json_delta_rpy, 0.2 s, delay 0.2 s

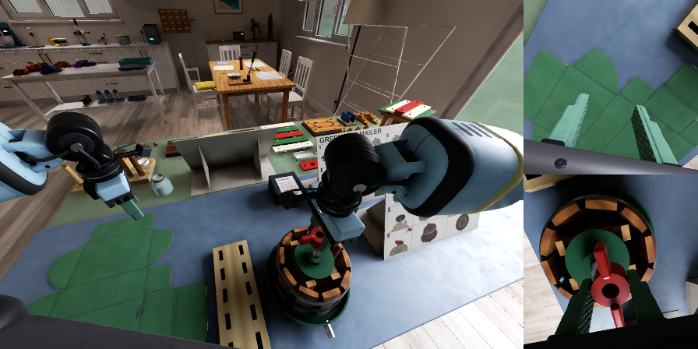R 394 -95 221, 1 0 -100, 93 37 1, 37. L 419 369 220, 1 0 -100, -70 -72 0, 50. Base. Camera 183 10 588, 73 9 -67, 12 -99 0

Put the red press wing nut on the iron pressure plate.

{"right": {"position": {"x": -5.5, "y": 0.1, "z": 0.1}, "grip": 0.22}}
